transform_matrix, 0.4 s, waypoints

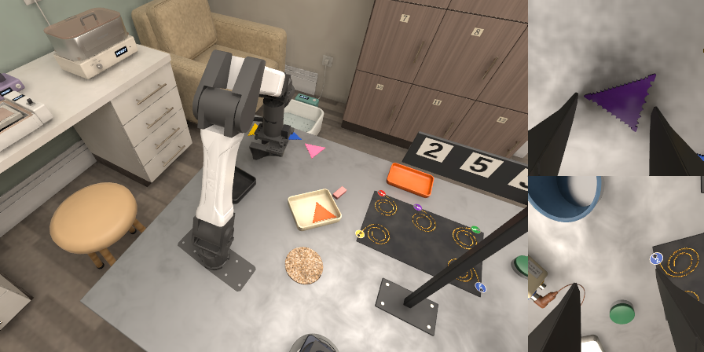R 307 -299 127, -1 1 -100, -4 100 1, 75. L 405 420 16, 1 0 -100, 97 26 0, 72. Camera -98 44 640, 52 37 -77, 58 -82 0
right matrix: -0.999 -0.040 -0.006 0.307 -0.040 0.999 0.010 -0.299 0.005 0.010 -1.000 0.127; gripper: 0.075
left matrix: -0.257 0.966 0.005 0.405 0.966 0.257 -0.001 0.420 -0.002 0.005 -1.000 0.016; gripper: 0.072

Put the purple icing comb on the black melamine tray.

right matrix: -0.999 -0.039 -0.006 0.307 -0.039 0.999 0.010 -0.299 0.005 0.010 -1.000 0.127
left matrix: -0.251 0.968 -0.003 0.405 0.968 0.251 0.003 0.420 0.004 -0.002 -1.000 0.012; gripper: 0.069
